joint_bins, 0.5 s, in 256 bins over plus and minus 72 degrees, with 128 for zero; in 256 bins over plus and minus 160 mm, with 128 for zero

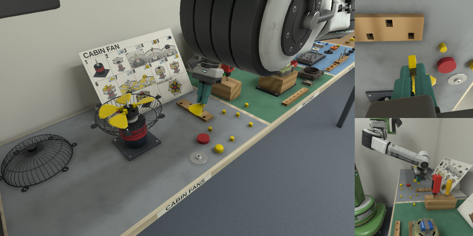R joints 88 80 -109 83 -78 75 -109, 681 -274 95, -6 33 -94, -98 -20 0, 9. Torso joints 517. Base. Camera 175 215 531, 65 -48 -59, -63 -78 -7

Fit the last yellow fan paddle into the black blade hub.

108 142 136 145 132 148 97 0 128 128 128 128
